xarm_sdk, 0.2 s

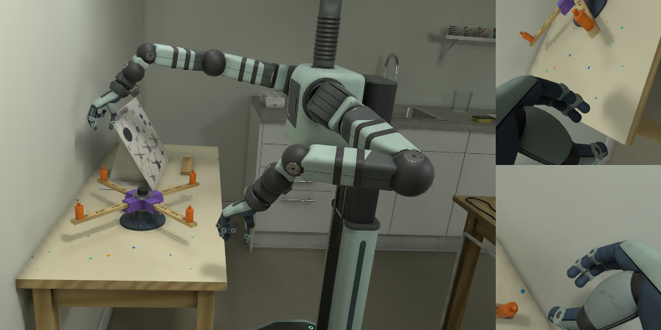R 709 -148 260, 0 1 -100, 97 25 1, 34, tips 13 16 105, 20 63 105, 5 62 105, -8 34 55. L 302 320 116, -1 1 -100, -88 48 1, 34, tips 12 -16 104, 20 -63 106, 5 -63 105, -8 -34 56. Base. Camera 397 1282 620, -11 -94 -31, -99 9 7
right.set_servo_cartesian([709.3, -147.9, 259.7, 179.7, -0.2, 104.7])
right.set_gripper_position(361)
right.move_thumb(12.9, 15.8, 104.8)
right.move_index(20.4, 62.7, 105.1)
right.move_middle(5.3, 62.5, 105.2)
right.move_ring(-8.2, 34.1, 55.2)
left.set_servo_cartesian([301.9, 320.1, 116.3, 179.2, 0.0, -118.5])
left.set_gripper_position(363)
left.move_thumb(12.3, -15.8, 104.2)
left.move_index(20.2, -62.9, 105.8)
left.move_middle(4.8, -62.8, 105.5)
left.move_ring(-8.0, -33.8, 55.6)
base.move(0.0, 0.0, 0.0)

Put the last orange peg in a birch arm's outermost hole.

finish()
